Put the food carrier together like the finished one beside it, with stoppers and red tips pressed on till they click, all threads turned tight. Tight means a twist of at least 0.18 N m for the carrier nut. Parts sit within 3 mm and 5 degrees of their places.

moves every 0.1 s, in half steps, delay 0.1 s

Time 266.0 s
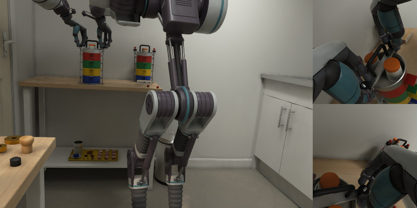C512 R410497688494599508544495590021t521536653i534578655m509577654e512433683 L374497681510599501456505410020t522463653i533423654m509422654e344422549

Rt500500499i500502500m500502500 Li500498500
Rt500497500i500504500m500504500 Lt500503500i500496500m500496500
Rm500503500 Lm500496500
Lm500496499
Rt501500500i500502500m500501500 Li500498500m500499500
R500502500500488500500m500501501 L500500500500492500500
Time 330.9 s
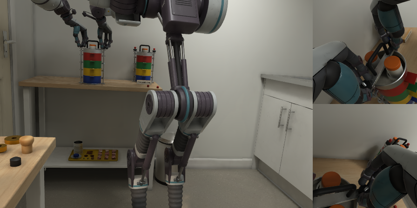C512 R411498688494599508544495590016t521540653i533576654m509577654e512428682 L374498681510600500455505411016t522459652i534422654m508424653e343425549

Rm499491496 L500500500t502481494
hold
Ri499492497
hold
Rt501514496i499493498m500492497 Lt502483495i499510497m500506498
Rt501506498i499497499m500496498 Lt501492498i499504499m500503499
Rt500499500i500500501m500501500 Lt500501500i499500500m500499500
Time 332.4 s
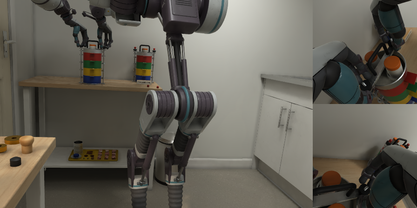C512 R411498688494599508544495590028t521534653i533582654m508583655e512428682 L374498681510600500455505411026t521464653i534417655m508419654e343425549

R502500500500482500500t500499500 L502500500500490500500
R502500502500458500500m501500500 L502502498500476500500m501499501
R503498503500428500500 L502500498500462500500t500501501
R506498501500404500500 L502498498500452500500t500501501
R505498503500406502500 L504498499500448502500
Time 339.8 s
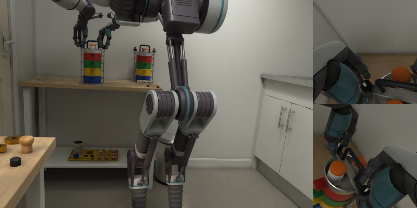C512 R411498688490599497424494565028t522534653i533582654m509583654e550428693 L375498681502600510575505435029t521466653i533417654m509417654e346414557

hold
hold
hold
Rt500501500i500498500m500498500 Lt501498500i500502500m500502500
Rt500503500i500496500m500496500 Lt501496500i500504500m500504500
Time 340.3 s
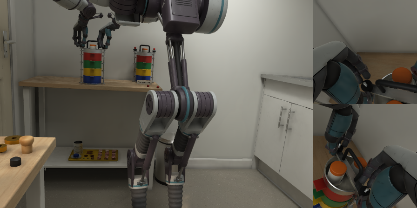C512 R411498688490599496424495565028t522534653i533582654m509583654e550428693 L375498681501600509576505435029t521466653i533417654m509417654e346414557

Rm500496500
Rt500498500i500496500m500496500 L500500500t500497500i500504500m500504500
Rt500499500i500501500m500501500 Lt500501500i500499500m500499500
Rt501508498i500497499m500497499 Lt501488497i499506498m499505498
Rt502525493i499490497m499490496 Lt503472491i498513496m499512495
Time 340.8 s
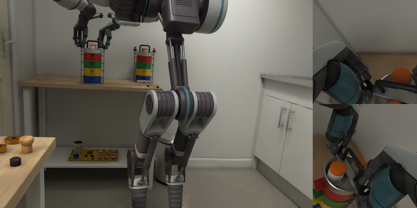C512 R411498688490599496424495565023t522535653i533578654m509579654e550428693 L375498681501600509576505435021t521463653i533421654m509422654e346414557

Rt504538486i498482494m499483493 Lt505461483i498520493m499518492
Rt504539484i497484494m499482492 Lt505465485i498519493m499515493
Rt504538484i497484494m499481492 Lt504470489i498517495m499513495
R500500500500506500500t504537485 L500500502500508500500t504473490i497516495m499512495
R502500500500518500500t503534486i498485495m498482492 L501502504500524500500t504474490
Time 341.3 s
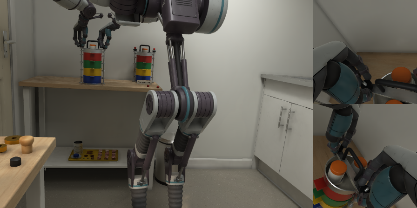C512 R411498688490599496425495565016t522539652i533574653m509577654e550428693 L375498681501600509575505434016t521459652i534422654m509425653e346414557

R504502499500528500500t503531488i498487496m498484493 L501502504500544500500t503480493i498512496m500508497
R502502498500530500500t502527490i498489496m499486494 L500502502500562500500
R502502498500530500500t502523492i498490497m500488495 L500502500500572500500i498513496
R502502498500534498500t501520494i499491497m500489496 L500502500500570498500t502483495i498511497m499507498
R502502500500538498500t501518494i499492497 L502502502500562498500t502481494i498513496m499508497
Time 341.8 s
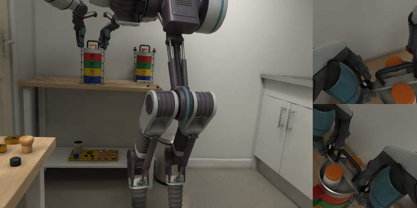C512 R412498687489599499445495584016t522539652i533575654m509578654e544427692 L375498681505600506531504405017t522460652i533421654m509424653e344419546

R500502500500540498500t501517495i499493498m499489496 L502504500500558498500t502478492i498514495m499509496
R500502498500550498500m499490496 L502504500498556498500i498514496
R500502498500564498500t501518494m499489495 L500502500498556498500t503477492m500509496
R498502498500574498500t501520494i499492497m499488495 L500502502498554498500t503474491i498515496m500510496e495522511
R498502498500582498500 L500502502500546498500i498516495
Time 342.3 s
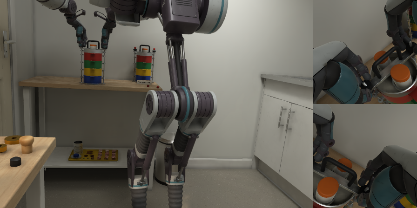C512 R412498688490599504492495600016t522539652i534575654m509578654e529426689 L375498682509600502482504402017t521460652i533421655m509425653e343422546

R498502498500584498500t501520493i498491497 L500502500500540500500
R499502496500572498500t502521493 L502502500500536500500t503476491i499515495
R499502496500554498500 L502502500500530500500
R498500498500530498500t502522493m500487495 L502502500500518500500t502478492i498514495m500509496
L502502498498508500500
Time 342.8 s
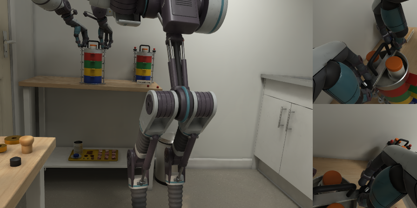C512 R412498688494599508545495589016t521539652i533574654m508578654e513429683 L375498682509600501455505411016t521460652i534422654m509425653e343425550

Lt502478493i498513496m499508497
hold
L500500500500500500500t503476492m499509497
hold
hold
hold
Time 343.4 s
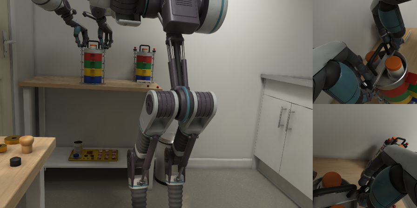C512 R412498688494599509545495589016t521539652i533574654m509578654e512429683 L375498682510600500454504411016t521460652i534422654m508425653e343425550

L500500500
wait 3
Rt503520494 Lt502478493
Rt501510498i500496499m500494498 Lt501489497i499506498m500504498
Rt500500499i500501500m500499500 Lt501500500i500499500m500500501
Rt500499500m500501500 Lt500501500m500499500
Li500499500
Rt500499500i500501500m500501500 Li500499500m500499500
Ri500501500m500501500 Lt500501500i500499500m500498500
Rt500497500i500503500m500503500 Lt500503500i500496500m500496500
Rt500498500i500503500m500503499 Li500497500
Li500499500m500497500
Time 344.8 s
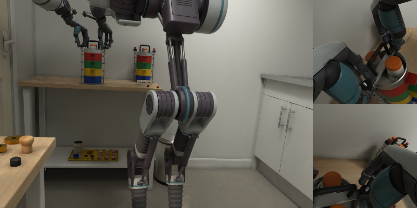C512 R411498687494599508545495589025t520535653i533579654m509583655e512429683 L375498682510600500454504411026t521465653i534417655m508420654e343425550

Ri500502500m500500499 Lt500502500m500498500
R502500500500486500500t501499500i500502500m500499500 L500500500500490500500m500498500
R502502500500462500500i500502500 L500502498500478500500
R503500503500432500500t501498501 L503502497500464502500
R506500501500406500500 L505500497500454502500
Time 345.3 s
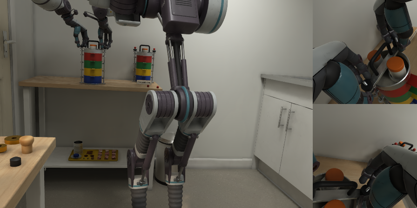C512 R411498687493600507521495598028t521534653i533582654m509583654e519427685 L374499682509600501468504405029t521466653i534417655m508418654e343424548

R505498503500404502500 L504498499500448502500i499500500m501499501
R505498503500422502500i500501500 L504500499500446500500
R502500502498438502500 L502500500502444500500e502490490
R500502502498444502500 L498502498502444502500e500504500
R498500502498452502500 L498502498500442502500
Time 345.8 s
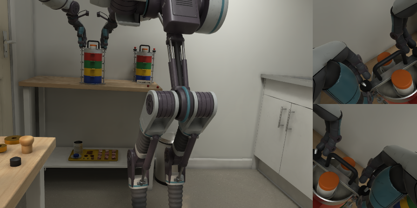C512 R412498687491600501460495591029t521533653i533583654m509583654e537425690 L375499682508600505511504401029t521466653i533417655m509417655e344420545

R500498502500462502500 L502500500500436502500
R502500500500468502500 L504498501502434502500
R503500503498468502500 L504498501502434502500
R502500502498466502500 L502500500500436502500
R500500502500472502500 L502500502500448502500
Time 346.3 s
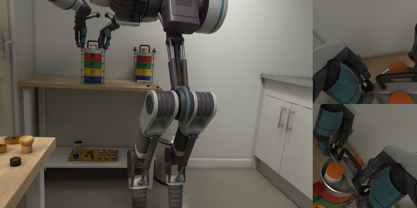C512 R412498688490600498432495573029t522533654i533583654m509583654e547427692 L375498681503600509562505422029t521466653i533417655m509417655e345416551

R500502502500484502500 L502500502500472502500
hold
L498502498
L498502498498500500500
hold
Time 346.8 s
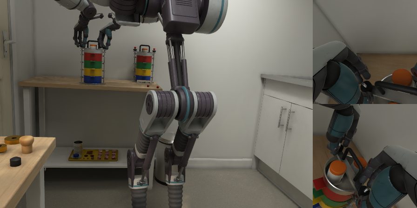C512 R412498687490599497425495566029t522533654i533583654m509583654e551429693 L375498682501600510575505434029t521466653i533417655m509417655e347412558

hold
Rt500504500i500499501m500498501 Lt500498501i500503500m500504500
Rt500506500i500497501m500496501 Lt500496501i500505500m500506500
Rt500501500i500496500m500495500 Lt500496500m500506500
Ri500494500m500495500 Lt500494500i500505500m500505500
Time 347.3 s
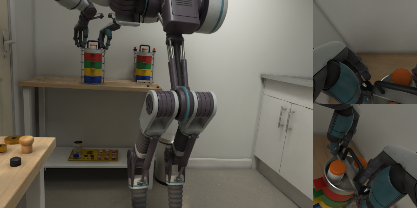C512 R412498687490599497425495566025t521535654i533580655m509579655e551429693 L375498682501600509575505434023t521464654i533421655m509422655e347411559

Rt500509498i500496499m500497499 Lt501492498i500503499m499503498
Rt502521494i499492497m499493496 Lt501483495i499507498m499506497
Rt503531489i498489495m499489494 Lt502479493i499508497m499507496
Rt503530489i499490496m499488494 Lt501485495i499507497m500504498
R500498500500506500500t503531488i498488496m500487494 L500500500500508500500t501486496i499509497m500506498
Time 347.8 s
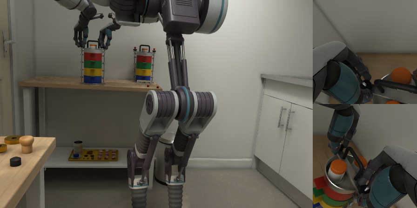C512 R412498687490599496425495566016t521539652i533575653m508576653e551429693 L375499682501600509575505434017t522460653i534422654m509425653e347412559

R502498498500520500500t504532488i498487496m499486494 L502500500500524500500e492518474
R503498497500530500500t503531488i498488496 L502498500500542500500t501483495i498511497m500507498
R501498496502532500500t503529489m499487494 L500500500500560498500i498510498
R500498498502530500500t503526491i498489496m500488495 L500500500498572498500i498509498m500506498e491522449
R500498500500532500500t503524492i498491497m500489496 L500500500500570498500t501482494i498510497m500507497
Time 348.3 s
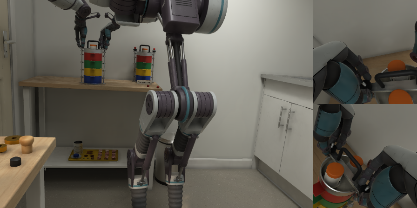C512 R413498687489599499439494579015t521540652i533575654m508577653e548428693 L376499682504600507549504413017t522461653i534423655m509425654e345416551

R500498500500536498500t503522493 L500500500500562498500
R500498498500540498500t503521493i499492497m500490496 L500500500500556498500
R498498498500546498500t502519494m500491496 L500500500500556498500t501484495i499509497m500506498
R498498498500558500500t502518494i499493497 L500500502500556498500t501486497i499508498m500504499
R498498498500570500500t502519494 L500500502500554498500t500488497i499507498e493534511
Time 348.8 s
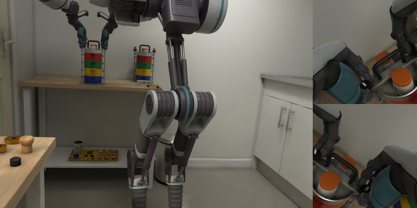C512 R413498687489599502477495597016t520540653i533575653m508577654e535427690 L376499682508600503492504400017t522461653i534423654m509425654e344419546

R498498498500580498500t503520494i498492498m500490496e408498473 L500500500500548500500
R497498497500586498500t503522492i498491497m500489495 L498500500500542500500m500503499
R497498497500576498500t504523492i498490497 L500500500500536500500t500489497
R498498498500560498500 L502500500498534498500
R500498498501538496500 L502498498498524498500t500488497
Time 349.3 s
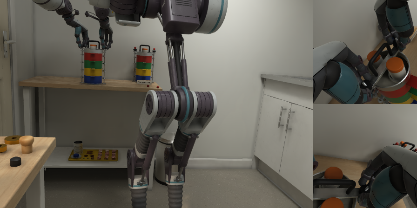C512 R412498687492599507537496593016t520540653i533576653m508577654e518428685 L376499682509600501459504409017t522461653i534422655m509425654e343424549

Lt500491497i499506498m500503499
Lt500492497m500502499
R500498498 Lt500491497
Lt500488497i498508498m500504499
Lt501482495i498510497m500506498
Lt501479493i498512496m500507497
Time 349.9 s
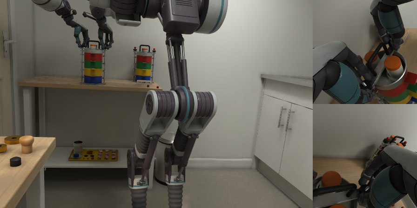C512 R412498687495600508547495588016t520540653i533576653m508577654e512430683 L376499682510599499453504412017t522461653i534423654m509425654e343425551

R500496500500502502500 Lt501480494i498511496
Lt500482495i498511497m500506498
Lt500483495i498510497
Lm500505498
Lt500484495i499509497
Rt503515496i499494498m500492497 Lt500490497i499506498m500503499
Rt501504499i500498499m500498499 Lt500498500i500501500m500501500
Rt500499500i500501500m500501500 Lt500501500i500499500m500499500
hold
Rt500499500i500501500m500501500 Li500499500m500499500
Ri500501500 L500500500t500500499i499499500m500498500
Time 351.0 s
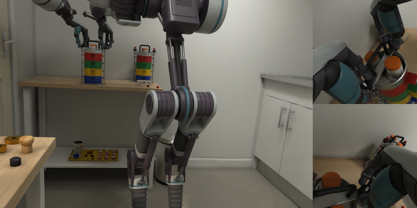C512 R412498687494599508548496588021t520537653i533578654m508580654e512430683 L376499682510599499453504412021t522463653i534421655m509424654e343425551

Rt500497500i500503500m500502500 Lt500503500i499496500m500496500
Rm500502500 Lt500505500i499495500m500493500
Rt500498500m500502499 Lm500494500
Lt500502500i501499500
R500500500500492500500t501499500m500501500 L500500500500496500500i501501500m500499500
R500500500500470500500i500501501 L500502500500484502500
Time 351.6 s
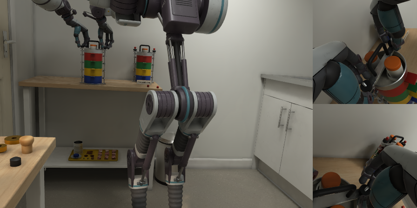C512 R412498687494599508548496588026t520535653i533580654m508582653e512430683 L376498682510599499453504412031t522468653i533416655m509417654e343425551

R502500500500444500500t501498500i500502501 L500500498500468502500e499500477
R504500501500416500500 L502498498500456502500
R506500501500402500500 L503498497502450500500
R505498503500414502500 L504498499502448500500
R503498503499432504500 L502500498500446502500
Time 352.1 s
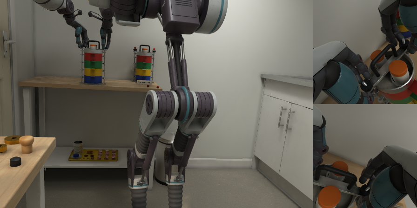C512 R412498687492600505495495600029t521533653i533582655m508583654e528426688 L376499682509600502480504402030t522467653i534417655m509417654e343423546

R500500502499442504500 L500500500500444502500e502488498
R500500502500448502500 L500500500500442502500
R500500502500458502500 L500502500502438500500
R500500502498466502500 L502500500502434502500e505484532
R502500502498468502500 L502500500500434502500
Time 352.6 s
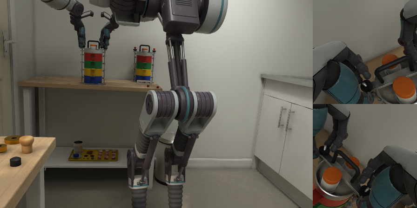C512 R412498687490599500444494583029t521533653i533582655m508583654e545427692 L376499682507600507536504407030t522467653i534417655m509417654e344419547

R502500502500468502500 L502500500500436502500
R502502502500468502500 L503500503500440502500
R500502500498478502500 L502500500500462502500
R500500502
R498500500500500500500 L498502498498498502500
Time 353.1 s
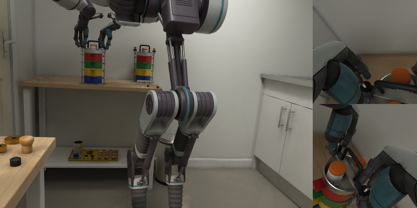C512 R413498687490599497427494568029t521533653i533582655m508583654e551429693 L376498682502599510573505432030t522467653i534417655m509417654e346413557

hold
L500500500
hold
hold
R502502500
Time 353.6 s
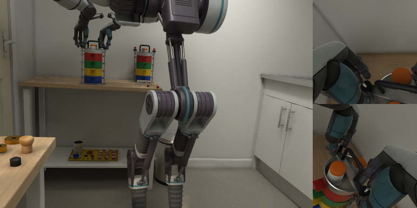C512 R413498687490599497427495568029t521533653i533582655m508583654e551429693 L376498682501600509574505433030t522467653i534417655m509417654e347413558

hold
hold
hold
R502500500t500501501i500498500 L502498500t500498500i500502500m500501500
R502500498t500505500i500495500m501496500 L504498499t500495500i500505500m500504500
R502500498i500495500 L504498499i500506500
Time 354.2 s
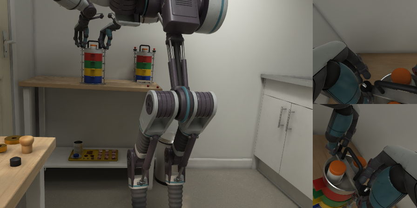C512 R413498687490599497427495568028t521533653i533581655m508583654e551429693 L376498682501600509574505432029t522467653i534418655m509417654e347413558

Rt500506500i500494500 Lt500496500i500506500m500504500
Rt501500500m500496501 Lt500499500i500504500m500504500
Rt500499500i500499500m500496501 Lt500501500i500501500m500504501
Rt500502499i500497499m499500500 Lt500493498i499505498m500502499
Rt501518495i499491497m499495497 Lt502476493i498512496m500508496
R500500500500506500500t503531490i498485495m499490494 L500500500500506500500t503471490i498514495m499510494
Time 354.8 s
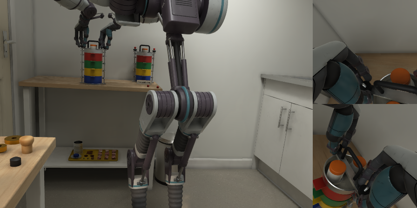C512 R413498687490599497427495568020t521537653i534576655m509577654e551429693 L377498682501600509574505432019t522462653i534424655m509422654e347413558

R500498500500512500500t503528491 L500500500502512500500t502474491
R500498500500514500500 L498500500502516498500t502472490i497515495m499512495
R500498502500512500500t504527491m499489496 L498498500500520498500t503470488i497516494m500513494
R500498502500510500500t504526491 L498498500500524500500t503467487i496518494m500515494
R500498502500508500500t504527491 L500500500500524500500t503468487i497517494m500514494
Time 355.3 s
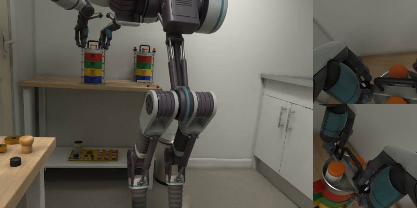C512 R413498687489599498433495574017t520538653i534575655m508577654e550429693 L377498682503600509564505424017t522460653i534425654m509423653e346415555

R500500502500508500500t505529490i497485495m500488495 L498498500500524500500t503469488
R502500502500508500500 L498500500500524500500t502471489i497516494m499513494
R502498502500508498500t505528490i497486495 L498500502500524500500t502473490i497515495m499512495
R500498500500510498500t505526491i497487495m499489495 L498500502500524498500t502475491i497514495m499511495
R500500500500510500500t505525492 L498500500500522498500t502476491i498513495e495516478
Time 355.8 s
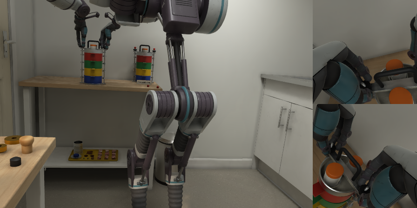C512 R413498687490599498439495579017t520538653i534575655m509577654e547428693 L376498682505600508545505411017t522461653i534425655m509423654e344418549

R502500500500510500500t505524492i498488496m499490495 L500500500500522500500t501476492m499510496
R502498502500510500500 L500500500500522500500t501477492
R502498502500512500500 L500498500500520500500t501476492
L500498500500512500500t502475491m500511495
hold
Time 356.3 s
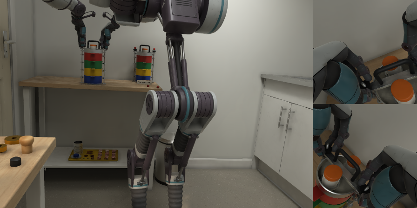C512 R413498687490599499446495584017t519538653i534575655m509578654e545428692 L376498682506600507530505405017t522461653i535425654m508423654e344420546

hold
Lt502474490i497514495
Lt502473490m499512495
Rt507524492 L500498500
Li497515495
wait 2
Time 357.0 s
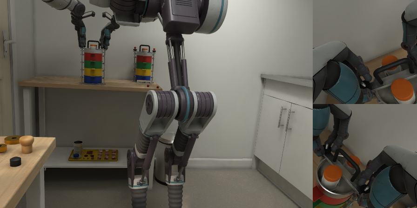C512 R413498687490599499446495584017t520538653i534575655m509577654e545428692 L376498682506600507529505404017t522460653i534425655m508423654e344420546

R502498500500506500500 L500498500500508500500
R502498500500510500500 L498498500500516500500
R502498500502512500500 L498498500500520500500
R502498500502514500500e485486495 L498498500500520500500t501474491
R500498500500514500500 L500498500500520500500e497508493
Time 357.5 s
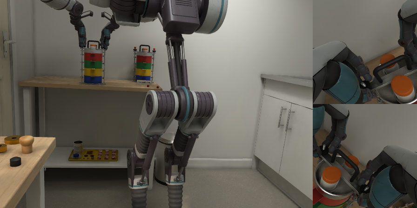C512 R413498687489599500452495587017t521539653i534575655m509577654e544428692 L376498682507600506519505402017t522460653i534424655m508423654e344420545

R500498500500514500500 L500498500500518500500
R502498500500516498500 L498500498500518498500
R500498500500516498500t506525492i497487495 L498498500500518498500t501475491i497514495m500511495
R500498500500516500500 L498498500500518500500
R500498500500516500500 L500498500500516500500t501476492m500510496
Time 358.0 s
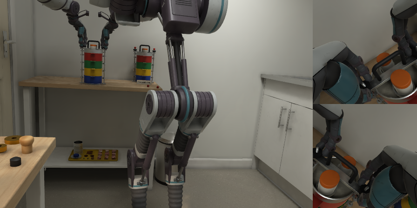C512 R413498687490599501464495593017t521539653i534575655m509577653e540427691 L376498682508600505502505400017t522461653i534425655m508423654e343422544

R502498500500516500500 L500498500500516500500
R502498498502518500500t506526491i497486495m500489496 L498498500500516500500
R500498498502518500500 L498498500500514500500
R500498498500518498500 L500498500500514500500
R500498500500518498500 L500498498500514500500
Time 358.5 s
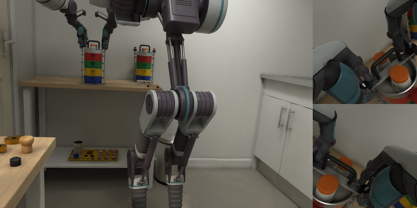C512 R413498687490599503478495597017t521539653i534575655m509577654e535426690 L376498682509600504489505401017t522461653i534425655m508423654e343422545

R500498500500520500500 L500498498500514500500
R500498498500520500500 L498498498500512500500
R500498498500518500500 L500498500500512500500
R500498500500512498500
hold
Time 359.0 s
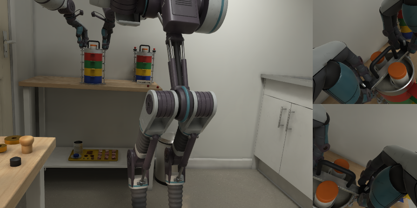C512 R413498687491599504495496600017t521539653i534575655m509577654e529426689 L376498682509600503478505403017t522461653i534425655m508423654e343423546

hold
R502498498500510500500 L500498498500506500500
R502498498500520500500 L500498498500512500500
R500498500500526500500 L498498500500514500500
R500498500502526500500t506525491 L498498500500512500500
